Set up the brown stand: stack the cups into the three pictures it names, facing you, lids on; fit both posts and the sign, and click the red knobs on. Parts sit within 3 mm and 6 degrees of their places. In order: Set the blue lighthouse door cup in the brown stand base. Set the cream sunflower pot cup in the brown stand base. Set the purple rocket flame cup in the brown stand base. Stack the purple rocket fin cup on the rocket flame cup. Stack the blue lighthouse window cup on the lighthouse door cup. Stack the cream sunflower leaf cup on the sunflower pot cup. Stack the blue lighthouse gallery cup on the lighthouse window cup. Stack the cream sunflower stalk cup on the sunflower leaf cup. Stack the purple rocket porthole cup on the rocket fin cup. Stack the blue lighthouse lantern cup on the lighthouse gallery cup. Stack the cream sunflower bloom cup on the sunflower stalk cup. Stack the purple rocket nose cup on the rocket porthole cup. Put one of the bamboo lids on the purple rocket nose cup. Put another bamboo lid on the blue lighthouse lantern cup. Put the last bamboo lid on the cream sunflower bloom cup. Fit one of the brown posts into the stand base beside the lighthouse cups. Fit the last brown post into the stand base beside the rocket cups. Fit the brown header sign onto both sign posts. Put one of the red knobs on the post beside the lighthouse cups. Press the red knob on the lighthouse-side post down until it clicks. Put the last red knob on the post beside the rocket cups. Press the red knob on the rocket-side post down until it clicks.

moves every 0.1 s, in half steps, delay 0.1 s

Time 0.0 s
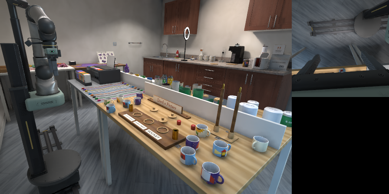C518 R379537467500600500440500580110e325455536

hold
B500498500
B500494500
B500488500
B500482500
B500477500
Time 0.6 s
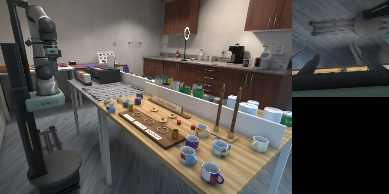C518 R381537465500600500440500580110e327455534

B500471499
B499466499
B499460500
B500455500
B500451499
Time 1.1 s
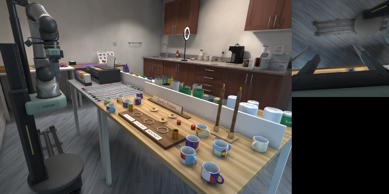C518 R392537450500600500441500580110e337455521

B500447499
B500443500
B500440500
B500437499
B499434499
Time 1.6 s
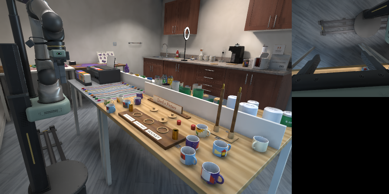C518 R410537425500600500441500581110e354455497

B499431499
B500429499
B501428499
B500428500
B499428500
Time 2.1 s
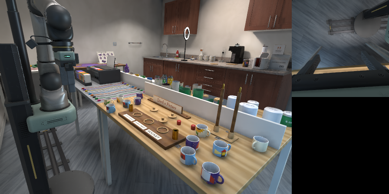C518 R435537390500600500441500581110e382455459

B500428499
B501427499
B500429499
B500431499
B500432499
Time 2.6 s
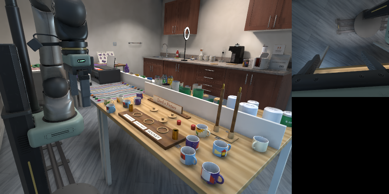C518 R456537361500600500441500581110e400455433

B500435500
B501438500
B500441499
B500444499
B501449499
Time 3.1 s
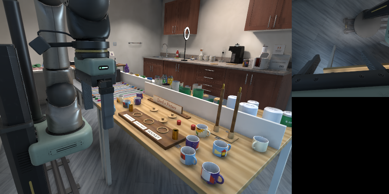C518 R476537332500600500441500581110e421455405

B500454500
B500458500
B500463500
B500468499
B501473499
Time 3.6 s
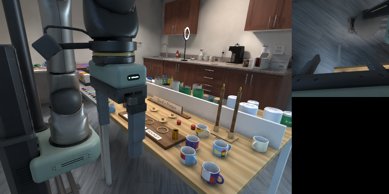C518 R490537313500600500442500581110e436455385

B500479500
B499485500
B500491500
hold
hold
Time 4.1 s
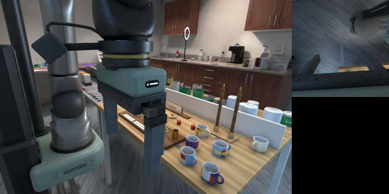C518 R495537306500600500442500581110e442455376

hold
E509497
E532489
E561479
E582472
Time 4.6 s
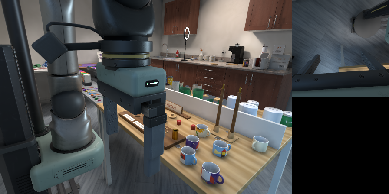C518 R495537306500600500442500581110e442455376

E584471
E563478
hold
hold
hold
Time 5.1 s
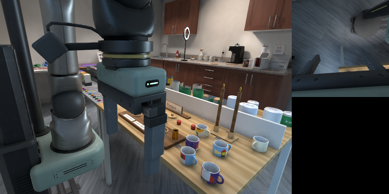C518 R495537306500600500442500581110e442455376

hold
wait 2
R501500503500500500474
R506500521
R513500546
R522498578
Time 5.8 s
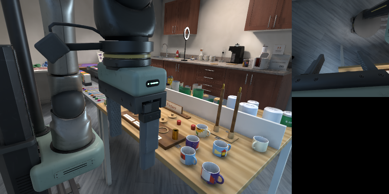C518 R496537309500600500442500581084e441455379

R530498602
R534498617
R535500624
R533500628
R532498629
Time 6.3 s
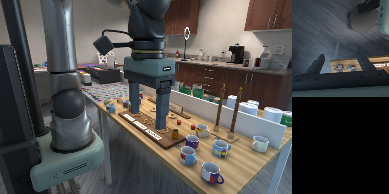C518 R503537336500600499442500581084e435454390

R529500628
R526502629
R521502630e481502531
R516502630
R513504631
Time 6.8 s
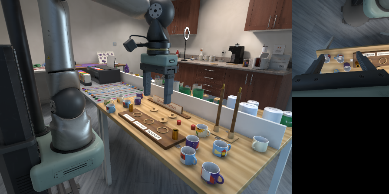C518 R511537372500600499442501581084e428454399

R509504631502498501500
R504504631
R501506630
R498508631
R493508632e513500500
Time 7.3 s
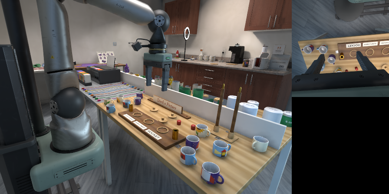C518 R512538411500600499441500581084e426454401

R489508631
R486510629
R486510629
R484510628
R483510621
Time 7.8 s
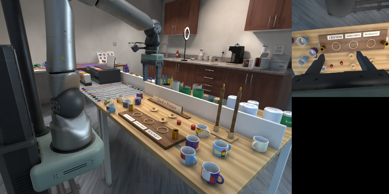C518 R508541444500600499441500581084e436454398

R485508607
R490506580
R495504551
R497502523
hold
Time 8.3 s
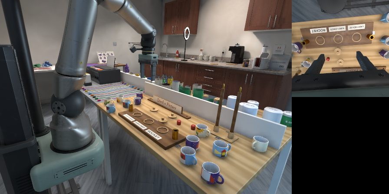C518 R504542469500600500441500581084e458457396

R500500500
hold
R498502504500498500500
R490512515501492498500e518506500
R482524531501484498500e533510505
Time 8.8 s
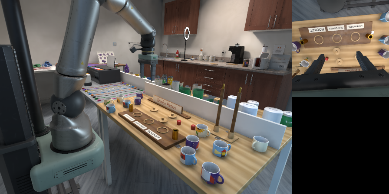C518 R504543470500600500440500580084e459458396

R471540555500474500500
R458556575500466500500
R452566588500462500500
R450566593500460500500
R449568595500458500500
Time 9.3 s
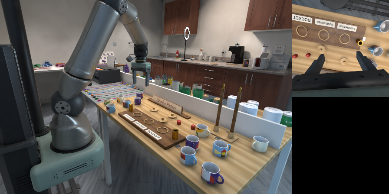C518 R494557488500600500420500559084e473464404

R447570594500456500500e554558585
R448568592502458501500e544562588
R450568593503458499500e531564591
R449568595501458498500e519568596
R448568592500458500500e509572596
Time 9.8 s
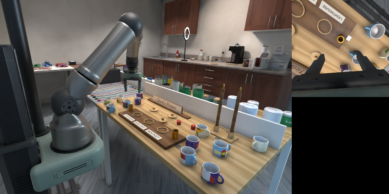C518 R478578517500600499402500519084e487484434

R453564586502462501500e500570587
R458554575503466499500e495564573
R470540557503476499500e493548555
R482524536502484501500
R495510515
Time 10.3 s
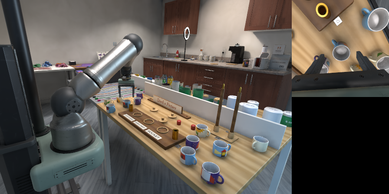C518 R468591534500600500400500492084e486498451

hold
R500498500
hold
hold
hold
R500518500
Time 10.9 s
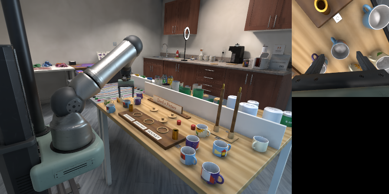C518 R467591535500600500400500490084e486500453

R500540500498500499500
R500554500
R500558500
R500550500
R500538500
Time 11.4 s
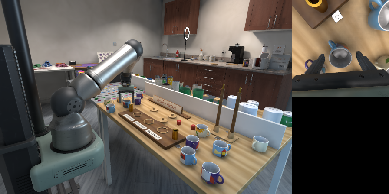C518 R467603535500600499400500490084e486504456

R500518500
hold
R500500500
hold
R500500500500500500460
R500500500500500500460
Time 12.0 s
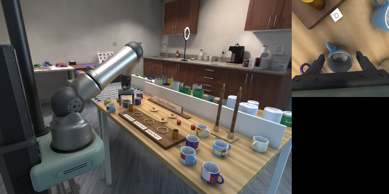C518 R467607535500600500400500490084e486507457

R500500500500500500460
R500500500500500500490
R501496498500500500490
R503480495500500500490
R505456489e506476478
R514432471e512456457
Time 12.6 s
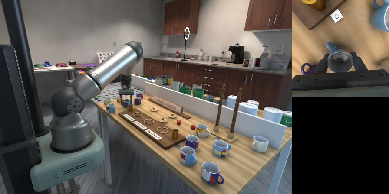C518 R468605535500600500400500490057e486506456

R525414450e514438436
R534406432500498500500e513430419
R537412420
R544430406
R551456396
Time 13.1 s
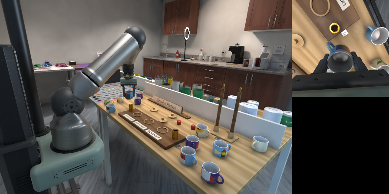C518 R475583520501600500401501490057e489489438

R552500394499498502500e515464407
R550538398e523484422
R541562417500498500500e523502449
R530572439
R516564468
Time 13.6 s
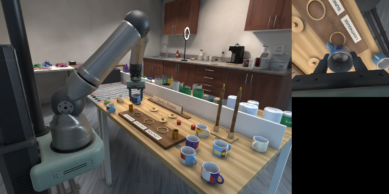C518 R488585494500600501401500488057e493481416

R505544489
R498522499
hold
R500500500
hold
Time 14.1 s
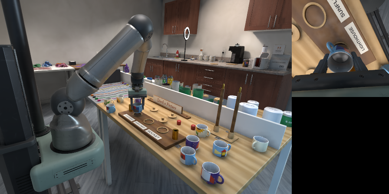C518 R490596489500600500401500488057e496484417

hold
hold
R499514502
R499526502
R499528502
R500522500
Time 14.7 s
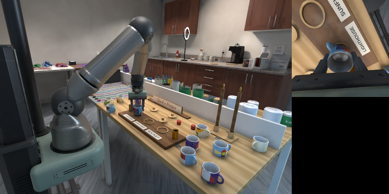C518 R490600490500600500401500488057e497485418

R500512500
R500504500
hold
hold
R500502500500500500527
hold
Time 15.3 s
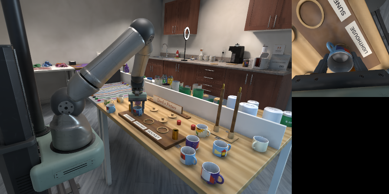C518 R490602490500600500401500488057e498486420

hold
hold
R500488500
R500468500
R500442500e488476474
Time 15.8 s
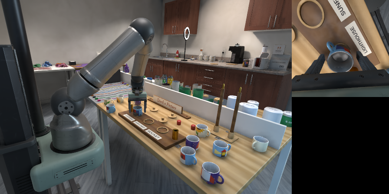C518 R490600490500600500401500488084e497486419

R503414499e480466463
R512400488500504500500e472458448
R528398471502510501500
R550420449506516501500
R571458428508522502500
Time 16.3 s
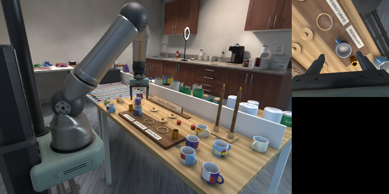C518 R494576486500600502400500493084e491476407

R584488414509528500500e486484415
R588504412509528500500
R586510411510528498500
R588512412510528498500
R585512413510528498500e496506436
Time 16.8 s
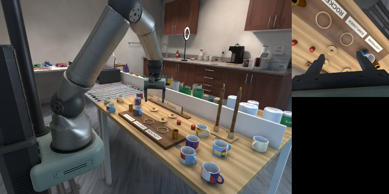C518 R520575460503599512402500521084e486471382

R587512414511528496500e500510437
R588512412509528495500e499512444
R588510412509528495500
R591510415509528495500
R596512418509530495500
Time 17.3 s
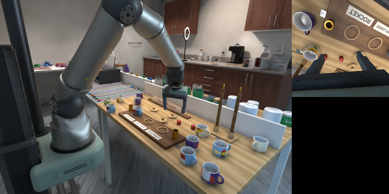C518 R542577439509598519410500544084e486474369

R600512424508530493500
R603514430508528493500e527534469
R611514438508528493500e536542473
R616516446508530493500e541544485
R616516455506530492500e545546495
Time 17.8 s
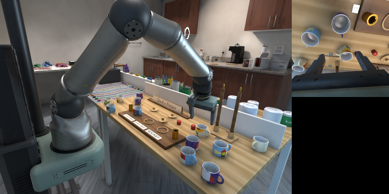C518 R571581419520595523426499567084e492483360

R620516461507528490500
R623518471507528490500
R625518481504528491500
R627518491504526491500
R628518498505526489500
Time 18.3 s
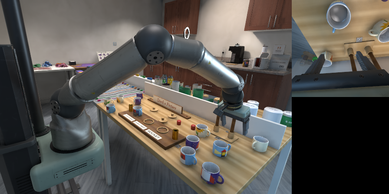C518 R604586411533592521446500584084e506498362

R621516504503524490500
R608514511502522492500
R588512512502518492500
R562508510503512495500
R534504508502506496500
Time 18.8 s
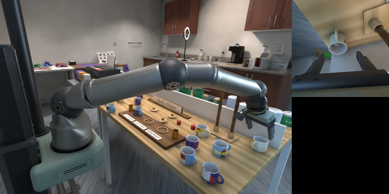C518 R632590411542589517464500593084e521519377

hold
hold
hold
hold
R503518499
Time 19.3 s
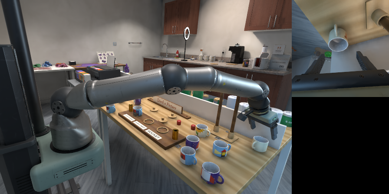C518 R635591412544588516465500594084e523524381

R506538496
R506554496e506536496
R503556499e503532495
R501550498e504526497
R500538500e501520498
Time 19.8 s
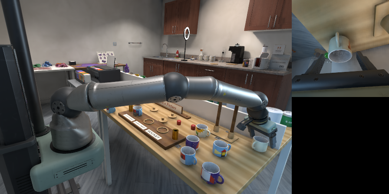C518 R636602412544588516465500594084e524531381

R500518500
R500506500
hold
hold
R500500500500500500460
R500500500500500500460
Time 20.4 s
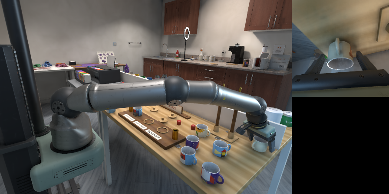C518 R636606412544588516465500594084e525534381

R500500500500500500460
R500500500500500500490
R500498500500500500490
R498480499498500499490
R493458501
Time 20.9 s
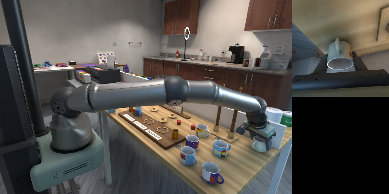C518 R636605412544588516465500594057e525532381

R468438502501490498500
R438434503502478501500
R407444503500468500500
R384464510500460500500
R373476513501456503500e440434417
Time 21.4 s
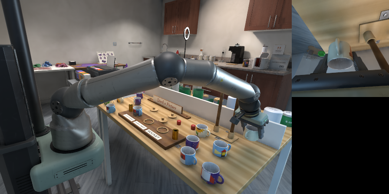C518 R620591412541588523449501586057e517514370

R371482521501454503500e444452423
R374488534502452501500e450464438
R375488546500452500500e455470451
R378490554499452502500
R380492559501450503500
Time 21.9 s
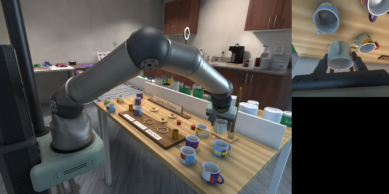C518 R586587420528588538418501557057e503500352

R382494562502450501500
R385494566502452501500
R388496570500452500500e495502491
R390496570500452500500e504506497
R389496572502452501500e509506504
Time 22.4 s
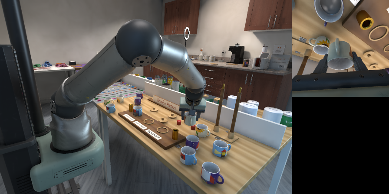C518 R554586438508588546401501515057e497497347

R389496572501452503500e514506513
R390496570499452502500e518508522
R391496571500454500500e523508529
R392500570500454500500e529510536
R396506567500454500500
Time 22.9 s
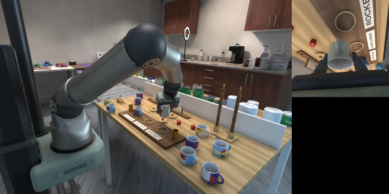C518 R524585457487588545404501471057e501498351

R412524557502462501500
R431542544502470501500
R461544525500484500500
R485536508500494500500
R498520499
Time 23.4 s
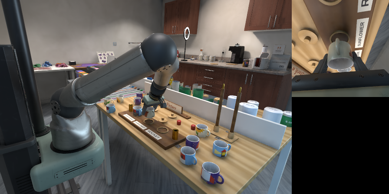C518 R505593469475588540416501446057e510503364

hold
hold
hold
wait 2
R503500499
hold
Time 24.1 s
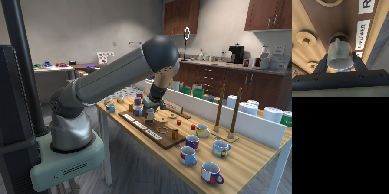C518 R506595468475588540416501445057e511504364

hold
hold
R499512502
R497526501
R497528501
R498522499
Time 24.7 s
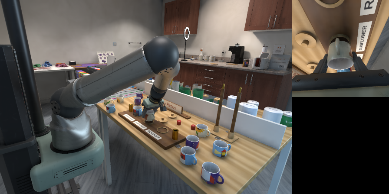C518 R506598469475588540416501445057e512505365

R500512500
hold
hold
R500500500497500501527
hold
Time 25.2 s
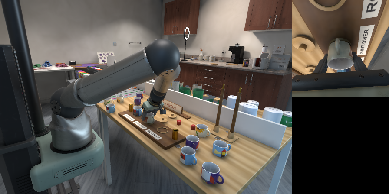C518 R505601468475588540416500446057e513506366

R500500500500500500500
hold
R500488500
R500466500
R499446520500502500500e490482502
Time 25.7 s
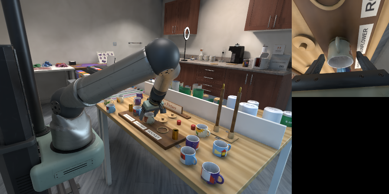C518 R505599468474588539416500446084e512505366

R495432555e498476532
R492434589500504500500e502472568
R488442610e506476592
R487452621498504499500e506484606
R487454625498506499500e502488610
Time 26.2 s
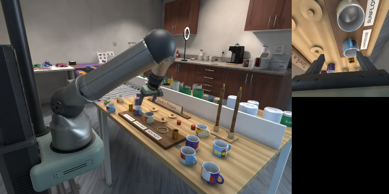C518 R503581493476589539414500448084e512498385

R487458625e497494610
R487464625501504498500e494502611
R487470630501506498500e490510615
R487474630500506500500e485518617
R487478630500506500500e478524618
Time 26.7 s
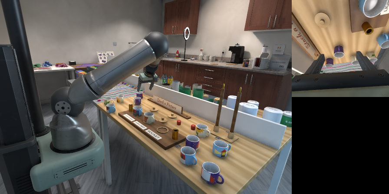C518 R499571528478589539412499452084e509500416

R487482630e469532621
R487484632499504497500e460540623
R488488632499506497500e449548626
R490490624501506498500e440554622
R492494612501504498500
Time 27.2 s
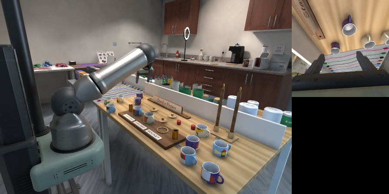C518 R495567563480590539410499456084e497512450

R493496592501504498500
R496498567501504498500
R499500542
hold
hold
